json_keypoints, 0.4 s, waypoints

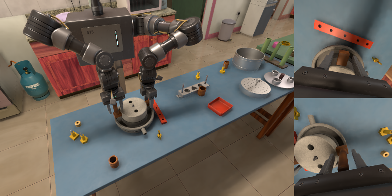R 482 -8 136, 0 0 -100, 20 -98 0, 53. L 443 184 98, 0 0 -100, 98 20 0, 56. Base. Camera 1101 12 762, -71 17 -68, 26 97 -2
{"right": {"points": [482.6, -8.0, 255.7, 475.0, 28.4, 135.9, 489.9, -43.5, 135.6]}, "left": {"points": [443.3, 183.8, 217.6, 480.3, 191.6, 97.5, 405.6, 176.4, 97.7]}, "base": [0.0, 0.0, 0.000]}

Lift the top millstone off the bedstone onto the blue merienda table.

{"right": {"points": [482.3, -7.9, 252.3, 474.8, 28.5, 132.4, 489.7, -43.4, 132.1]}, "left": {"points": [442.8, 184.6, 216.7, 480.3, 192.3, 96.7, 405.5, 177.1, 96.6]}}
